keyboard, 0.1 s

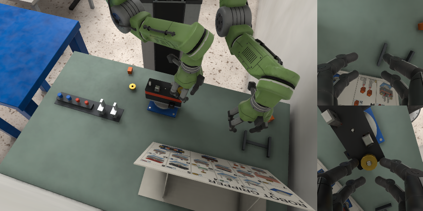R 93 675 424, 0 100 0, 68 0 73, 36, tips 18 -27 147, 18 25 147, -18 16 144, -18 -16 144. L 284 693 304, 0 100 0, 100 0 -4, 42, tips 18 29 146, 18 -29 147, -18 -29 146, -18 29 146. Base. Camera 1603, 0 88 48, 100 1 0

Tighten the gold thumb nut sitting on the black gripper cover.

R> d1 w4 q13 x2 thumb 0 2 0 index 0 -2 0 middle 0 -3 0 ring 0 3 0
